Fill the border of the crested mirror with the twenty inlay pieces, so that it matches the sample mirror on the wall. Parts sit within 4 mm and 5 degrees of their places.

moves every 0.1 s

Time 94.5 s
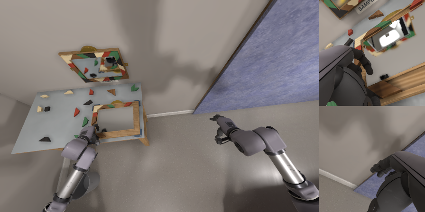C564 R581657286500600500512500599096t515488623i526605624m505606625r484606622l460602603e621617193 L402682296500600500524500403026t515482608i523425610m505457574r489460566l473462559e387635192 E507565

E586512
E556508
hold
hold
hold
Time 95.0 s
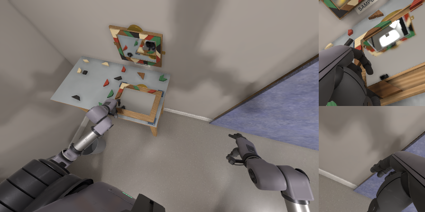C567 R592656259500600500542500591096t515488623i526605624m505606625r484606622l460602603e601617158 L425682323500600500493500400026t515482608i523425610m505457574r489460566l473462559e378634229 E525567

hold
hold
hold
L499499501500502500500
L495497509500511500500
L490496518500521500500
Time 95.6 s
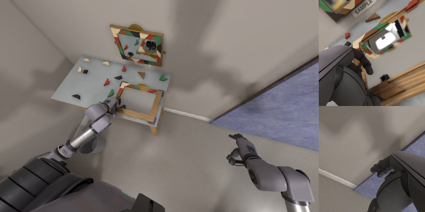C567 R592656258500600500543500590096t515488623i526605624m505606625r484606622l460602603e600617157 L424681326500600500482500402026t515482608i523425610m505457574r489460566l473462559e374630233 E525567

L485495527500532501500
L484495532499539500500
L485495531499536500500
L486496528500531499500
L488498525500529499500
